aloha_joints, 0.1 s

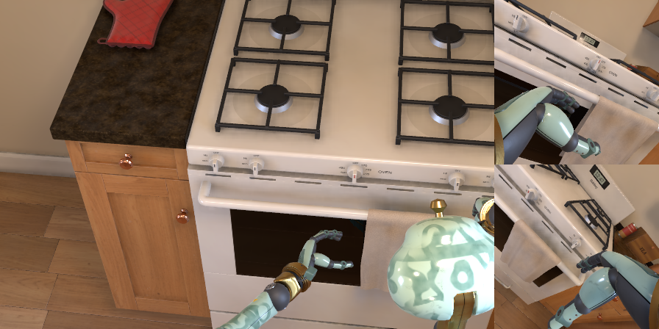R joints 152 21 46 95 -66 -57 58, 444 -97 939, 0 0 -100, 100 0 0, 81, tips 13 -10 103, 18 89 104, 3 90 105. L joints 32 65 131 106 -165 -6 130, 485 164 787, 37 -89 -27, -93 -37 -4, 63, tips 13 -2 105, 18 -77 105, 4 -77 105. Torso joints 509. Camera -563 149 2215, 66 13 -74, 14 -99 -5
[0.554, 1.131, 2.284, 1.844, -2.882, -0.097, 2.260, 0.78, 0.013, -0.002, 0.105, 0.018, -0.077, 0.105, 0.004, -0.077, 0.105, 2.659, 0.370, 0.809, 1.667, -1.145, -0.990, 1.007, 1.00, 0.013, -0.010, 0.103, 0.018, 0.089, 0.104, 0.003, 0.090, 0.105, 0.509]

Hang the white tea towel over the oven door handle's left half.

[0.348, 0.919, 2.488, 1.707, -2.884, -0.011, 2.135, 0.78, 0.013, -0.002, 0.105, 0.018, -0.077, 0.106, 0.004, -0.077, 0.105, 2.659, 0.370, 0.809, 1.667, -1.145, -0.990, 1.007, 1.00, 0.013, -0.010, 0.103, 0.018, 0.089, 0.104, 0.003, 0.090, 0.105, 0.509]
